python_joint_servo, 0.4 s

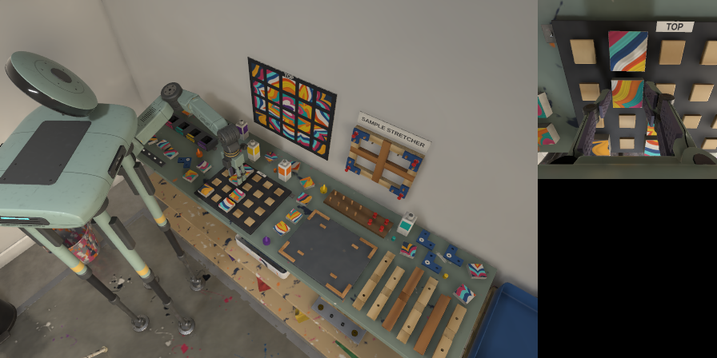R joints 30 106 87 106 73 88 -101, 269 -475 44, 0 0 -100, -59 -81 0, 52. Torso joints 607. Base. Camera -666 -728 1162, 63 7 -77, 7 -100 -4
arm.servo_j([0.522, 1.857, 1.513, 1.858, 1.280, 1.543, -1.759])
arm.gripper.move(0.052)
torso.move(0.607)
base.move(0.000, 0.000, 0.000)

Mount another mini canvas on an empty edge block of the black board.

arm.servo_j([0.378, 1.912, 1.432, 1.904, 1.206, 1.582, -1.806])
arm.gripper.move(0.062)
